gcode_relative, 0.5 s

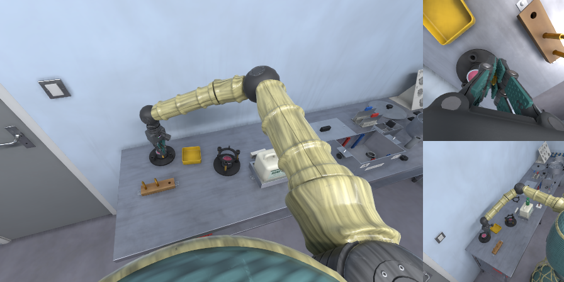R 810 12 136, 0 -1 -100, -46 89 -1, 5. Base. Head -20 46. Camera 127 -28 848, 66 -23 -71, -34 -94 0

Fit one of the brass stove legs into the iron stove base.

G91 G1 X80.7 Y-0.4 Z3.7 A0.0 B-0.2 C-19.4 S0.1
